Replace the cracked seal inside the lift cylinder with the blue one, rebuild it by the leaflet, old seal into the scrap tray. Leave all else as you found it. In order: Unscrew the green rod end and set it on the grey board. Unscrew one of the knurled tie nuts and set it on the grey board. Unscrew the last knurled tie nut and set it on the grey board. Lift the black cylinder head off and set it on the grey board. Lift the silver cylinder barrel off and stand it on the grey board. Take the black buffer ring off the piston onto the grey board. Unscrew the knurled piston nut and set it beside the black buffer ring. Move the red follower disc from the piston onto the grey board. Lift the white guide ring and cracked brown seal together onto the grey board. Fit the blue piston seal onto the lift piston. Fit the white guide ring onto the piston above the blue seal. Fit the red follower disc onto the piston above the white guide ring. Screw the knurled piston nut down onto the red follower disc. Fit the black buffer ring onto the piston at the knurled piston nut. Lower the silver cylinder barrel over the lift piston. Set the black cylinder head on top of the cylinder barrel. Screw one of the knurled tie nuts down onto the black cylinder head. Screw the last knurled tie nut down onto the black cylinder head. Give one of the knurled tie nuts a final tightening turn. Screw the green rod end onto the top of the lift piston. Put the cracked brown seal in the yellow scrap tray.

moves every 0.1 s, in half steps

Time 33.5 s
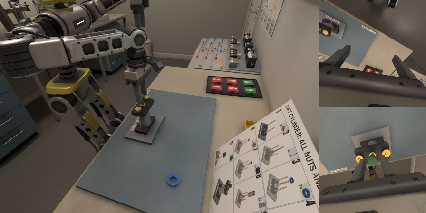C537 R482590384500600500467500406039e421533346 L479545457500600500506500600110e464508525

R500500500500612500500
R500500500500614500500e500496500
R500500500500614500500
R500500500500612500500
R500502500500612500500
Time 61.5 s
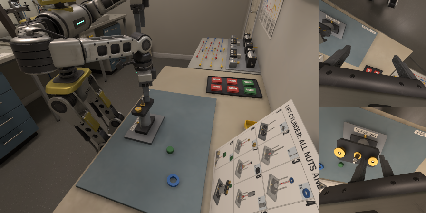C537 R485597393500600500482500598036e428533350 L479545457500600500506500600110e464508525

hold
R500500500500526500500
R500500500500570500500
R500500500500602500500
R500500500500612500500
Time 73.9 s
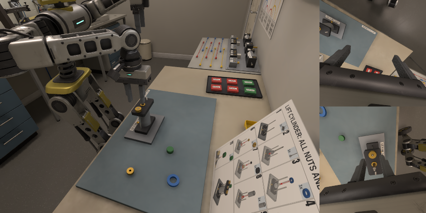C537 R479587374500600500403500525036e414531343 L479545457500600500506500600110e464508525

R502510500500510498500
R502524500500518498500
R500538500500514500500
R500542500
R500536500
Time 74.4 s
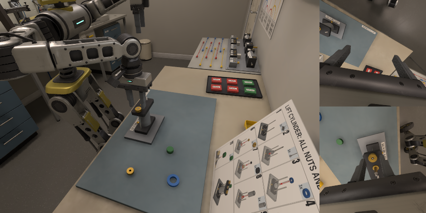C537 R479594374500600500406500534036e414533343 L479545457500600500506500600110e464508525

R500522500
R500510500
hold
hold
R500500498
R500500498500500500464
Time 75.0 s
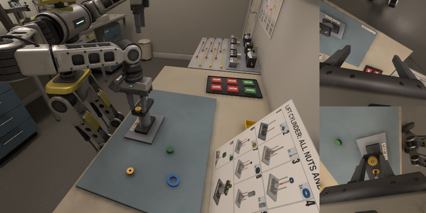C537 R479597374500600500406500533036e414534343 L479545457500600500506500600110e464508525

hold
hold
hold
R502500500500492500500
R502500500500454500500
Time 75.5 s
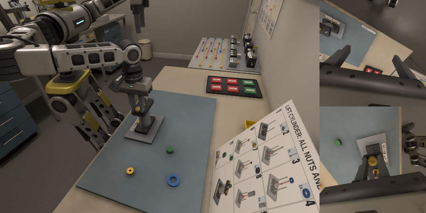C537 R479597374500600500405500531024e414534343 L479545457500600500506500600110e464508525

R500500500500412500500
R500500500500390500500e498498500
R500500500500386500500
R500500500500386500500
R500500500500386500500
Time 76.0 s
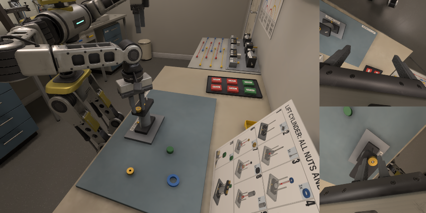C537 R479597374500600500419500442024e414534343 L479545457500600500506500600110e464508525

R500500500500388500500e502494502
R500500500500388500500
R500500500500386500500
R500500500500386500500
R500500500500386500500
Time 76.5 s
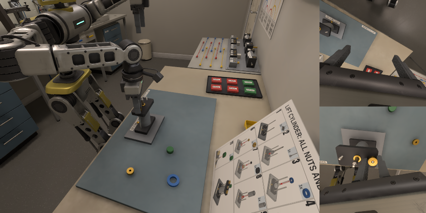C537 R479597374500600500509500400024e415534344 L479545457500600500506500600110e464508525

R500500498500386500500
R498500498500386500500e498496500
R500500498500388500500
R500500498500388500500
R500500498500386500500
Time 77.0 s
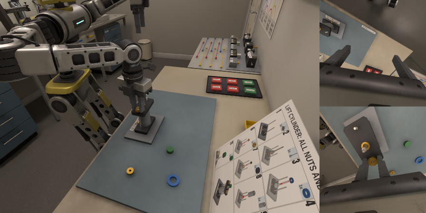C537 R479597375500600500591500458024e415534344 L479545457500600500506500600110e464508525

R500500498500386500500
R500500498500386500500e498498500
R500500498500386500500
R500500498500388500500
R500500498500388500500
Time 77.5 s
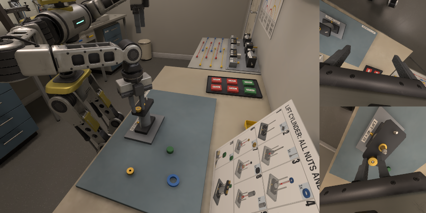C537 R479597375500600500582500558024e414534343 L479545457500600500506500600110e464508525

R500500498500386500500e502494502
R502500498500386500500
R502500498500394500500
R502500498500434500500
R502500498500476500500
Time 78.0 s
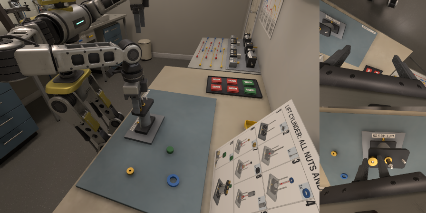C537 R479597374500600500505500600024e414534343 L479545457500600500506500600110e464508525

hold
hold
R502500498500500500512
hold
hold
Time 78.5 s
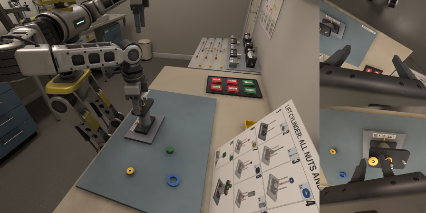C537 R479597374500600500502500600036e414534343 L479545457500600500506500600110e464508525

hold
R500500502500508500500
R500500500500546500500
R500500500500588500500
R500500500500610500500
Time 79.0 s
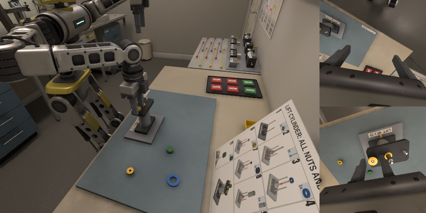C537 R479597374500600500544500590036e414534343 L479545457500600500506500600110e464508525

R500500500500612500500e498496500
R500500500500612500500
R500500500500612500500
R500500500500614500500
R500500500500614500500e498498500
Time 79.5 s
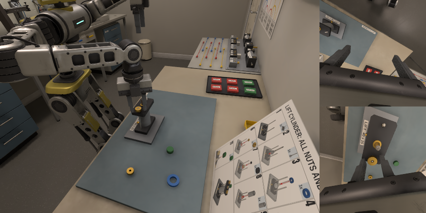C537 R479597374500600500598500517036e414534343 L479545457500600500506500600110e464508525

R500500500500612500500
R500500500500612500500
R500500500500614500500
R500500500500614500500e498498500
R500500500500612500500
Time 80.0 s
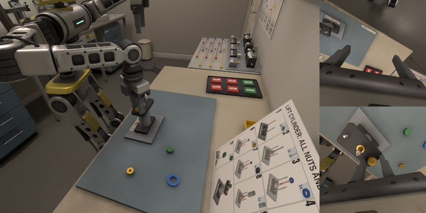C537 R479597374500600500556500417036e414534343 L479545457500600500506500600110e464508525

R500500502500612500500
R500500500500612500500e498498500
R500500500500612500500
R500500500500614500500
R500500500500614500500
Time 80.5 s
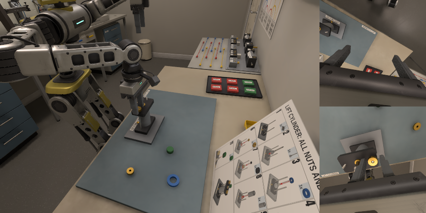C537 R479597374500600500457500410036e414534343 L479545457500600500506500600110e464508525

R500500500500612500500e504494503
R500502500500612500500
R500500500500612500500
R498500500500612500500
R500500500500614500500
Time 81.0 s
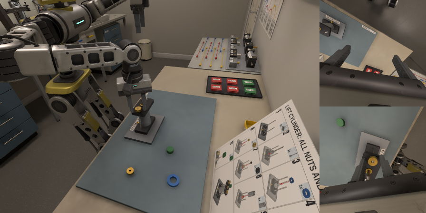C537 R479597374501600500400501491036e414534343 L479545457500600500506500600110e464508525

R500500500500606500500
R500500500500570500500
R500500500500530500464
hold
hold
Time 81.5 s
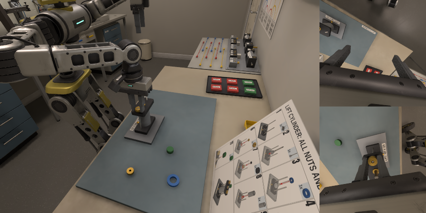C537 R479597374500600500406501533023e414534343 L479545457500600500506500600110e464508525

hold
R500500500500492500500
R500500500500454500500e502490502
R500500500500412500500
R500500500500390502500
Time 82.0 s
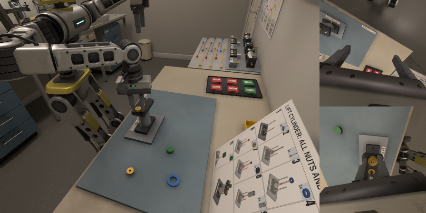C537 R479597374501600500400501491023e414533343 L479545457500600500506500600110e464508525

R500500500500388502500
R500500500500388500500
R500500500500386500500
R500500500500386500500
R500500500500386500500e504496503
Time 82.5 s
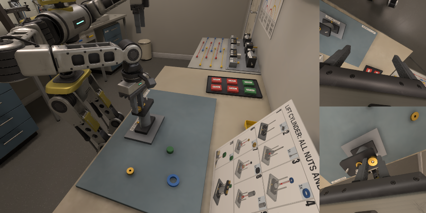C537 R479597374500600500458500409023e414534343 L479545457500600500506500600110e464508525

R500500500500386500500
R500500500500386500500
R500500500500386500500
R500500500500386500500
R500500500500388500500e498494500
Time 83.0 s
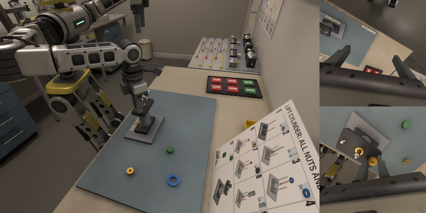C537 R479597374500600500558500419023e414534343 L479545457500600500506500600110e464508525

R500500498500388500500
R500500498500386500500
R500500498500386500500
R500500498500386500500
R500500498500386500500
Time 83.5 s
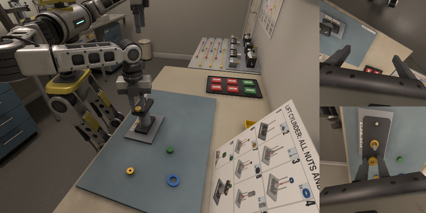C537 R479597375500600500600500499023e414534343 L479545457500600500506500600110e464508525

R500500498500386500500e498498500
R500500498500388500500
R500500498500388500500
R502500498500386500500
R502500498500386500500e498496500
